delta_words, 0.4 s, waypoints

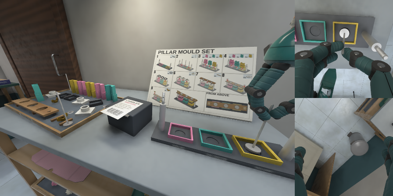R 400 -96 -138, 0 100 0, -42 0 91, 126, tips 0 -75 146, 12 74 147, -12 74 147. L 254 100 173, 0 100 0, 94 0 -34, 1, tips 0 5 142, 12 -8 144, -12 -18 147. Base. Head 40 22. Camera 221, 0 37 93, 100 0 0

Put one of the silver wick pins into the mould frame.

R right 0 L down 5 close 1t500497499i500504498m500500500 B500500500
